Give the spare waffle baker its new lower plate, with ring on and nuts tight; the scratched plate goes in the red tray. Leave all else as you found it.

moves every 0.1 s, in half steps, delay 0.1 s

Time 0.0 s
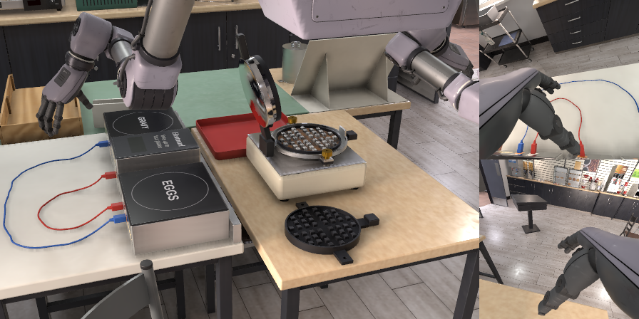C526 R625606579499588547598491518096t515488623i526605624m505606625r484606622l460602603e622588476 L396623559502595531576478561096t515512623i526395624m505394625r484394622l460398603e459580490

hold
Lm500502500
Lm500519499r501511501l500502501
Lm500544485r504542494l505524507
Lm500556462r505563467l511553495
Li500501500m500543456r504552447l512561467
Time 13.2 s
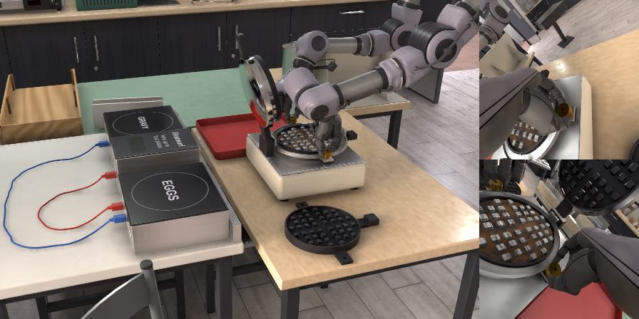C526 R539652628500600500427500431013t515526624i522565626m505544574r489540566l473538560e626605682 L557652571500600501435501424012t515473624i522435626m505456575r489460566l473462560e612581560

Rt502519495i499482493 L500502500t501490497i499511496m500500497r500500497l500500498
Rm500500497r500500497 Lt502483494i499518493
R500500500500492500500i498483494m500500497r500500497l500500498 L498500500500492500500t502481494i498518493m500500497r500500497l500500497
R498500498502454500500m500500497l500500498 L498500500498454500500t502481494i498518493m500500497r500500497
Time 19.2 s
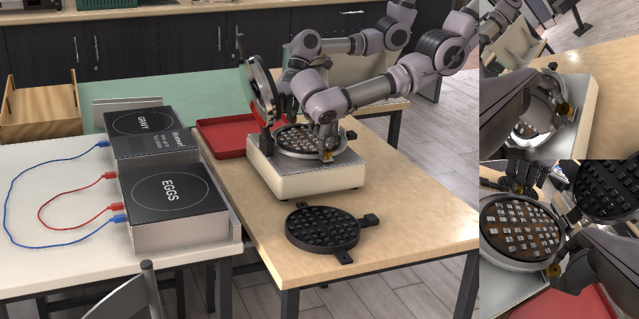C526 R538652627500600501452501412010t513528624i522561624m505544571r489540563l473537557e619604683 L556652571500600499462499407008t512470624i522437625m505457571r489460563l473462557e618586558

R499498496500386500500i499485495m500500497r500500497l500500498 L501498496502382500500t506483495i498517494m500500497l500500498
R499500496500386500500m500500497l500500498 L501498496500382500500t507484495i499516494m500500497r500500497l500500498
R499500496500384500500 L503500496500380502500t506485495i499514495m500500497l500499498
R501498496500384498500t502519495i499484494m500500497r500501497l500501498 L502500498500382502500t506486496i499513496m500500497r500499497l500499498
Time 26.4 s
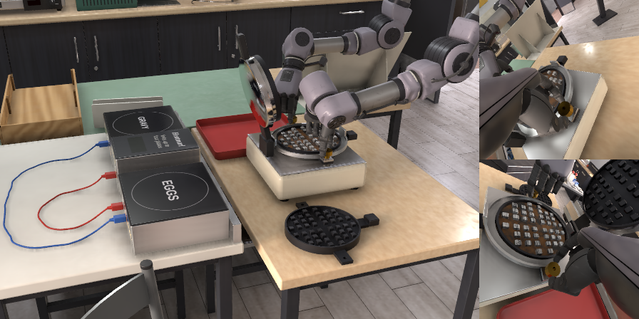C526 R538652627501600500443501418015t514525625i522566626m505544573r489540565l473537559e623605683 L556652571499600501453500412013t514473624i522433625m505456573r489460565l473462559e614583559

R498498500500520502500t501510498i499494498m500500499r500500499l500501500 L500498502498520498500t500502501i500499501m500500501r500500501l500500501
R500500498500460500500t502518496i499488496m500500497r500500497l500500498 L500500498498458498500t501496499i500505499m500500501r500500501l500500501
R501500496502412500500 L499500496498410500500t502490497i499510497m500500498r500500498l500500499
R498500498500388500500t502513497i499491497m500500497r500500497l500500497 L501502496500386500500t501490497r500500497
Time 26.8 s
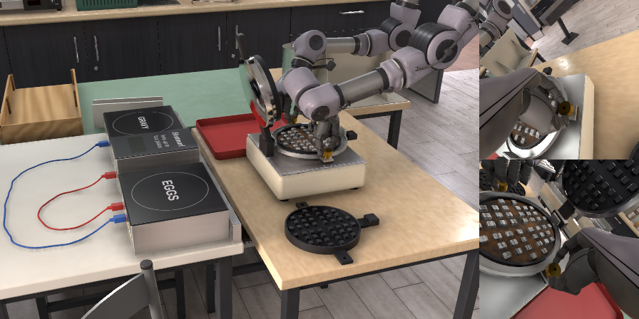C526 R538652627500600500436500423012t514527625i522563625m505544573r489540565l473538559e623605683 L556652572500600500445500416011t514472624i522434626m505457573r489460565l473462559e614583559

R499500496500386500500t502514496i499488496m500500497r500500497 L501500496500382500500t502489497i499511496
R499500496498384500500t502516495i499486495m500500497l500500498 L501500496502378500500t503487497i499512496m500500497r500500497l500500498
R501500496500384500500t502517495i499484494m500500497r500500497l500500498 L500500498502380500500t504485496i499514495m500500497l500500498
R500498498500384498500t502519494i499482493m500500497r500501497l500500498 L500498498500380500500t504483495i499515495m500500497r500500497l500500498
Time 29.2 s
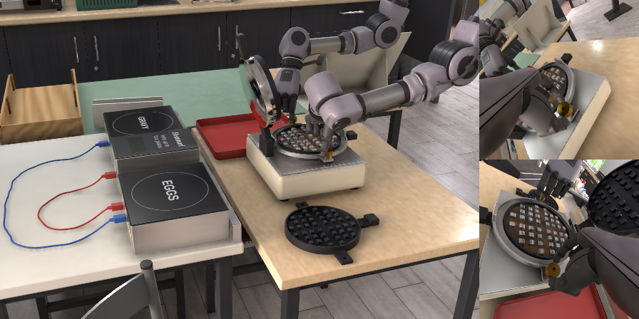C526 R538652627501600501461501408015t514525624i522567625m505544568r489541560l473538555e614602683 L556652571499600500471500404014t513474624i522433625m505457568r489459560l473462555e624591557

R502500502500568502500t500501500i500501500r500500503 L502498502498570498500t502497500i500502500
R500502502500518502500t501508499i500495499 L500498500498520498500t501490498i499512497m500500499r500500499l500500499
R500502500500458500500t501516496i499488496m500500497r500500497l500500498 L500502500498458498500t502483495i499519494m500500497r500500497l500500497
R500502498502414500500t502522494i499482494 L498502498498410500500i499516495
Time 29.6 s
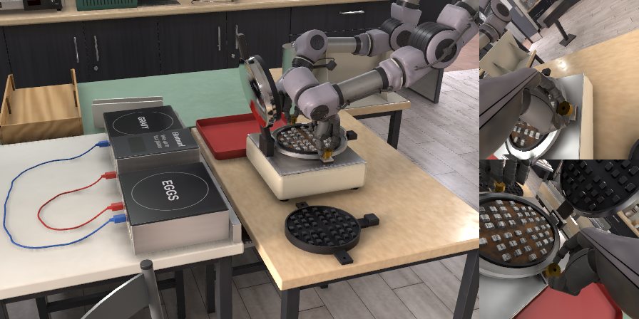C526 R539652627500600500431500427012t515527624i522564625m505544574r489540566l473537559e625605682 L556652572500600500439500421010t515471624i522435625m505456573r489460565l473462558e612581560

R499500496500390500500t502519494i499483493m500500497l500500497 L499500496500386500500t503483494i499515494m500500497r500500497l500500498
R499500496500386500500t503519494i499483493m500500497r500500497 L501500496500382500500t504482494i499517494m500500497r500500497l500500498
R499500496500382500500m500500497l500500498 L501500496500378500500m500500497l500500498
R499500496500382500500t503519494m500500497r500500497l500500498 L501500496500378500500m500500497r500500497l500500498
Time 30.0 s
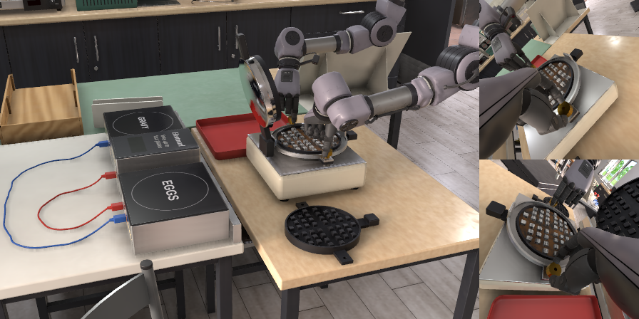C526 R539652627499600501500501400010t514529624i522562625m505544570r489540562l473537556e610601683 L556652571501600499513499401008t513470624i522436625m505456569r489460561l473462555e629593557

R500500498500384498500m500500497r500501497l500500498 L500500498502380502500i499516494m500500497l500499498
R501500496500384498500 L502500498500380502500t506482494m500500497r500499497l500499498
R501500496500384498500m500500497r500501498l500501498 L502500500500380502500
R502500498500390498500t502514496i499487496 L502500502500388502500t505486496i499512496m500500498
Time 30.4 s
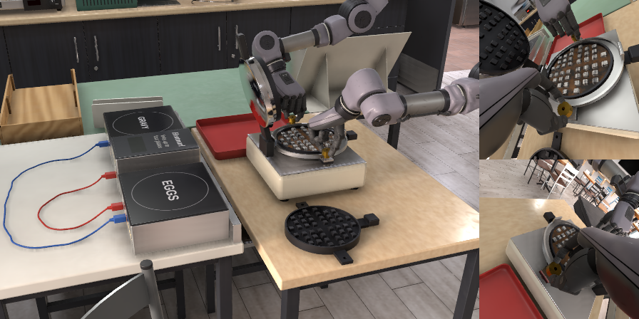C526 R539652626499600500574500433009t515530624i522563625m505544566r488541558l473537554e590588674 L556652570501600500584499445009t512470624i522437625m505456565r488459558l473461553e651603561

R502498498500432500500t500505499i499495499m500500501r500499500l500500499 L500498502502430502500t502495499i500504499m500500501r500501501
R500498498502482500500t500499500i500499500r500499501l500499501 L499498504500480502500t500499500i500499500l500500501
R498500500502540500500i500500499 L497500504500542502500t501499500i500498500
R496502501500586500500t500499500r500500501 L495500503500590500500t501499500
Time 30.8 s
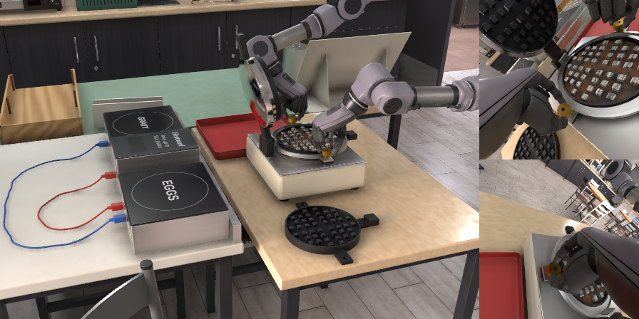C526 R539652626500600500593500463011t515528624i522564625m505544566r489540558l473537553e579577666 L557652570501600500598499479011t511472624i522436625m505456566r489460558l473461553e659606567

R497504504500610500500i500500499 L496500501500614500500t501499499i500499500
R497502504500616500500t500498500 L495500503502618500500t500500499i500498500
R499500504500616500500 L495500503502620500500
R501500504498618500500 L497498504502620500500i500499500
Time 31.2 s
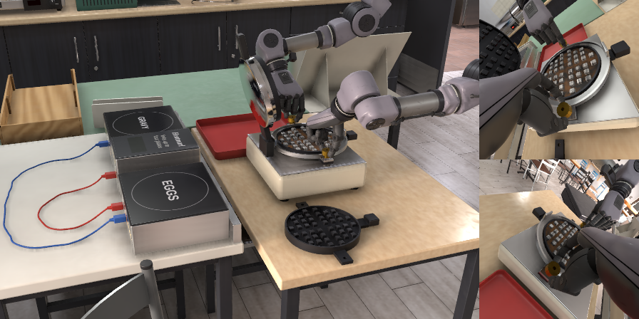C526 R538652626500600501532501405014t515526624i522565624m505544567r489540559l473537554e599595679 L556652570500600500545500411013t512473623i522434625m505456566r489460559l473461553e641599558

R501500504498616500500 L499498506500620500500t501502500m500500502r500500502l500501501
R501502504498618502500t500501500i500502501m500500508r500500507l500500506 L501498504500622500500t503500501i500499501m500500508r500500507l500501506
R501502504500614502500t501500500i500503501 L501498504500620498500t503497501i500502501m500500508r500500507
R502502502500606502500t501507499i500496500m500500505r500500505l500501504 L502498502498610498500t502497501
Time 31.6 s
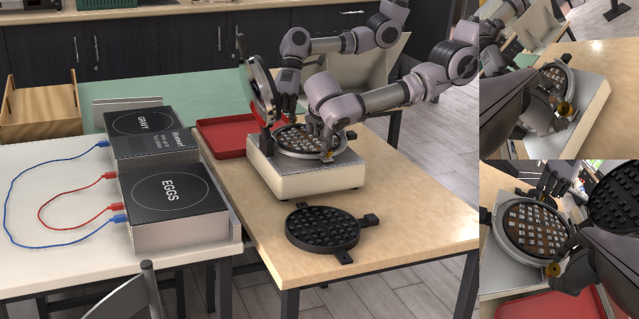C526 R538652627500600500461501408014t515526624i522566625m505544571r489540562l473537557e614602684 L556652571499600501472500404014t514474624i522433625m505457571r489460563l473462557e624590558

R500500502500568502500t502515496i499487496m500500498r500501498l500501498 L502498502498570498500t501497500i500505500
R500500500500520502500t502520494i499482494r500500497 L502498500498520498500t501495499i500507498m500500499
R501500496500460500500m500500497r500500497 L501500496498458498500t501487496i499514495m500500497r500500497l500500498
R499500496500414500500i499484495m500500497r500500497l500500498 L497500495498410500500t502481494i498518493
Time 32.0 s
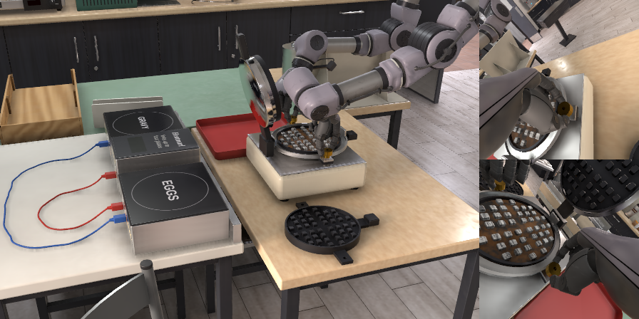C526 R539652628500600500431500427010t513529623i522564624m505544571r489540563l473538557e625605682 L556652572500600501439500421010t515471624i522435626m505456574r489460566l473462559e612581560

R499500496500390500500t503515496i499487496m500500497l500500498 L499500496498386500500m500500497r500500497l500500497
R499500496500386500500t504517495i499485495m500500497r500500497l500500498 L499500496500380500500t504482494i498519493m500500497r500500497
R501500496500384500500i499484494m500500497r500501497l500500498 L501500496500380500500m500500497r500500497l500500498
R503500496500384498500t503519495i499483494m500500497l500501498 L503500495500378500500t507482494m500500497l500500498
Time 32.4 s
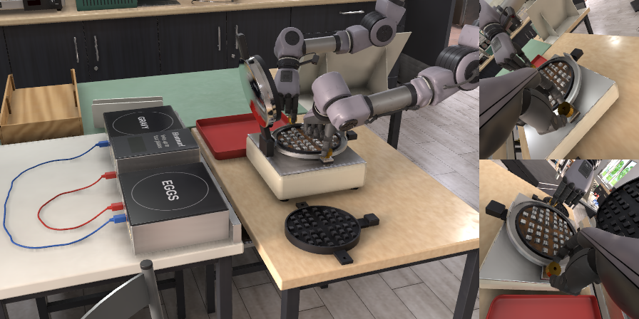C526 R538652627499600500501500400010t515529623i522564625m505544568r489540559l473538555e610601683 L555652571501600499514499401007t512469623i522437625m505456569r489460562l473462556e629593557

R503498496500386498500m500500497r500501498l500501498 L503498496500382502500m500500497r500499497l500500498
R503498496500384498500 L504496499502380502500
R504496499502386498500m500501498r500501498l500501498 L504496501502382502500m500500497r500499497l500499498
R504494499502390498500 L504494503502386502500
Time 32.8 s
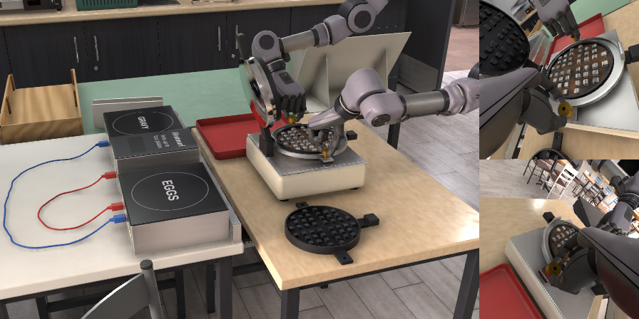C526 R539652626500600499573500432009t515530624i522564625m505544564r488542557l473539552e590588674 L556652570501600500583499444007t512469624i522437625m505456566r488459558l473462554e650603561

R504494501502428498500 L502494502500426502500i499516494m500500497r500499498l500499498
L499494504500470502500t508483495i499515495m500499498l500499498
R500496500502494500500
Lt508484495r500499499l500499499
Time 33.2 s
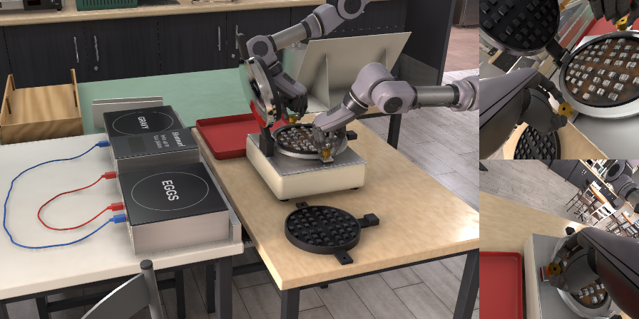C526 R539651626500600500595500468010t514529624i522564625m505545563r488542556l472540551e579576666 L557652569500600500599500485008t512469624i522437625m505456563r488458556l472461552e660606568

Lt507485495i499514495
Rt502514496i499487496l500501500 Lt505489497i499510497r500499500
R500500502500502500500t501505499i500496499 L499498506t502496499i500503499r500500501
R498504502500510500500t500499500i500501500l500499500 L498500508502508500500t499500500i500499500r500501501
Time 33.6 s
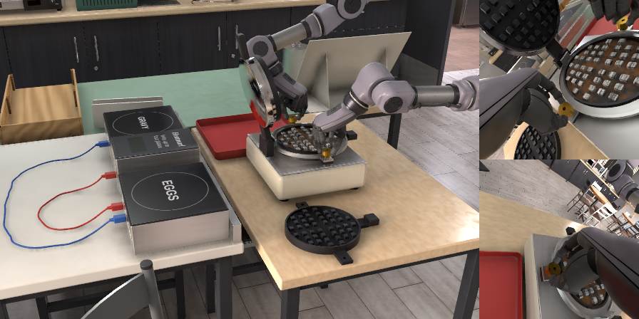C526 R539651626500600500595500468010t514529624i522564625m505545563r488542556l472540551e579576666 L556652569500600500599500485009t513470624i522437625m505455563r488457556l472460551e660606568

R497506504500548500500l500499500 L498500508502548500500t500501500
R495504503500588500500t500499500 L496500507500592500500i500499500
R499504506500610500500t500499500i500500499 L497500504500614500500t502500500i500499500
R497502505500616500500t500498500i500501500 L495500503500620500500t501501500i500497500
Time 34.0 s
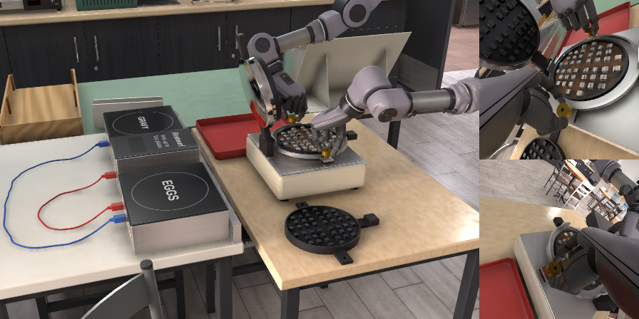C526 R539652626500600500574500433013t514527624i522566625m505545563r488542556l472539551e584583670 L556652570500600500584500445013t512473624i522435625m505455563r488458556l472460551e656604563

R499502504500616500500 L495498503502620500500t500501499i500498500
R497500504500614500500t500499500 L497498505502618498500
R499500504498616502500 L499498504500620498500t500502500m500501502r500501502l500501502
R499500506498614502500t501502500m500499511r500498510l501498508 L501498504500618500500t502499500i500501500m500501512r500502510l501502509
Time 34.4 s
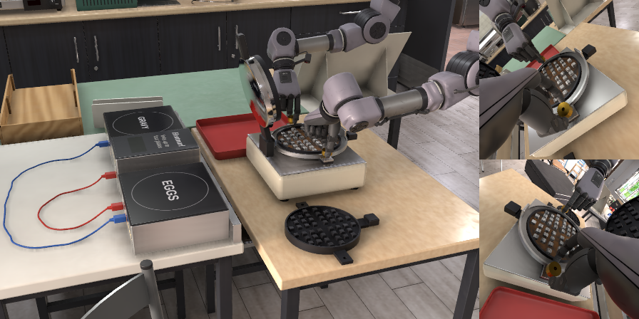C526 R538652627501600501501501400015t514526624i522567625m505545563r488542556l472539551e604598681 L556652571500600500513500401015t513474624i522433625m505455563r488458557l472460551e635597558

R503502505500614502500t501505500i500496500 L501498504500618498500t502496501i499504500m500501511
R502500502500608502500 L501498504498610498500
R500498500500570502500t501500500r500500503 L502496502498572498500t501496500i500499500
R500498500500520502500t502508498i500496499 L502498500498522498500t501495498i499506498r500500499l500500499
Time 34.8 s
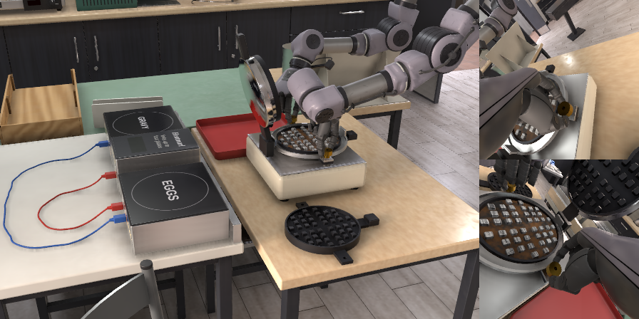C526 R538652628501600500431501428012t514527625i522564625m505544574r489540565l473537559e623605683 L556652572499600501439500421011t514472625i522435626m505457574r489460566l473462560e614583559

R500500498500458502500t502515496i499489496m500500497r500500497l500501498 L500502498498458498500t502487496i499513496m500500497r500500497l500500497
R498502498500412502500t503522493i499483493l500500497 L498502498498410500500t502482494i498519493
R498500498500390500500t502520494m500500497 L499500496500386500500m500500497r500500497l500500497
R498500498500386500500t503520494i499483494m500500497r500500497l500500498 L499500496500382500500t504481494i499518493m500500497r500500497l500500498
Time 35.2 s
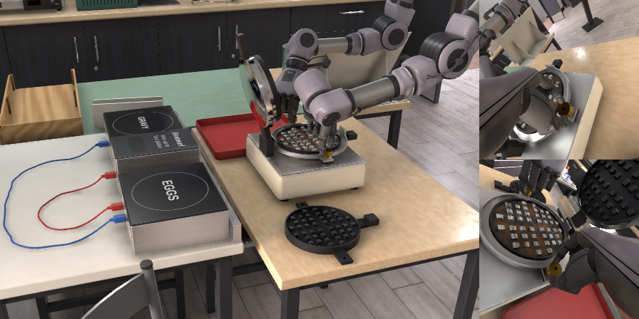C526 R539652627500600500462500408009t514529624i522563625m505544571r489540563l473538557e619604684 L556652571500600499472500404009t513470624i522437625m505456571r489460564l473462557e618586558

R499500496500386500500m500500497l500500498 L499500496500380500500i499517494m500500497l500500498
R498500498500386500500m500500497r500500497l500500498 L501500496500380502500m500500497r500500497l500500498
R501500496500382498500m500500497r500501497l500500498 L501500496500378502500m500500497r500500497l500500498
R500500498500384498500 L502500498500382502500
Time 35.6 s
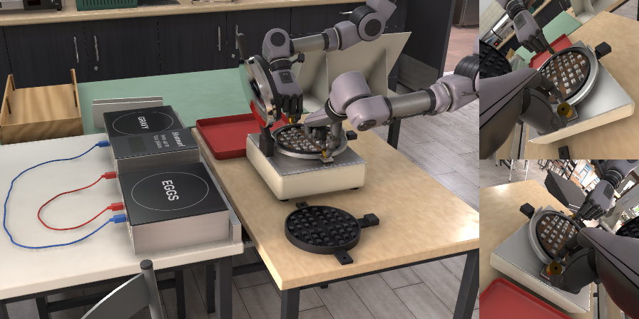C526 R539652627499600500541500409009t514530624i522564625m505544568r489540560l473537554e599595679 L556652570501600499554499416008t512470624i522437625m505456568r489460560l473462554e641599558

R502500498502386498500t503519494m500500497r500501497l500501498 L502500500500382502500m500500497r500499497l500499498
R502500498502394500500t502514496i499486496 L502500500500390502500t505486496i499513496r500499499
R502498500502430500500t501505499i500495499m500500501r500500501l500500501 L502498500502428502500t502495499i500504499m500500501r500500501l500501500
R502498500500480500500t500499500i500500499l500499501 L500500502500480502500t501500500i500499500l500501501
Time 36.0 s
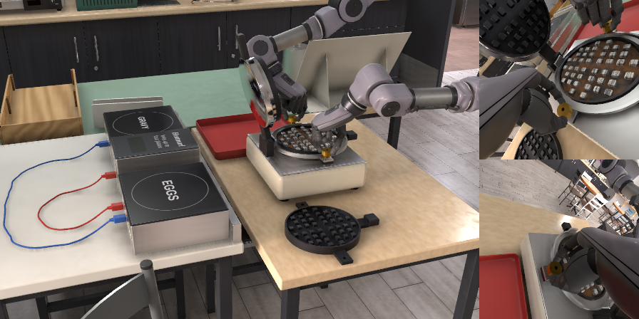C526 R539652626500600499594500466009t514530624i522565625m505544565r488542557l473538553e579576666 L556652570501600500598499482009t511471624i522438625m505456565r488459558l473462552e659606567

R500502500502542500500i500500499 L497500504500542500500t501500500
R498502502502588500500t500499500 L497500504500588500500t501500500i500499500
R497502504500610498500t500499500i500501500 L496500501500612502500t501500500i500499500
R497500504498614500500t500498500i500502500 L495500503500618502500t500500499i500498500
